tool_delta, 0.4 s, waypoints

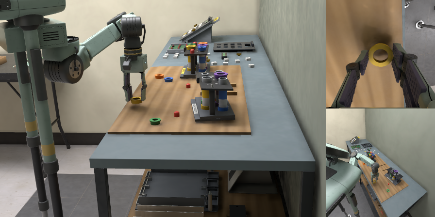R -118 450 1544, 0 100 0, -96 0 27, 42. Base. Camera 502, -1 31 95, 100 5 0

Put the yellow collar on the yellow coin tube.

R520366412501491500491 B500500500
